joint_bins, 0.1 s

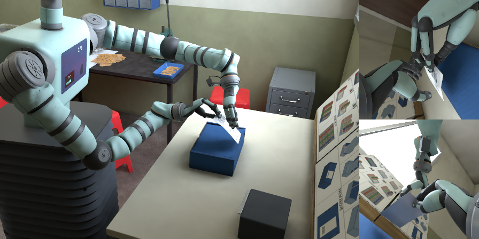R joints 41 -2 -48 82 -54 -85 107, 575 32 939, 90 -20 -37, 37 -7 93, 0, tips 12 36 103, 18 42 105, 4 43 105. L joints 78 33 -54 67 110 -66 -44, 632 18 931, 37 -7 -93, 9 100 -4, 42, tips 13 -12 105, 18 -67 105, 4 -67 106. Torso joints 221. Base. Camera 608 -988 1462, -14 87 -47, 99 16 2

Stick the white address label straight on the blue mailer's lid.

129 128 124 123 131 119 139 0 128 128 128 128 128 128 128 128 128 128 128 128 128 128 128 128 134 128 128 128 128 128 128 128 128 128 128 128 128 128
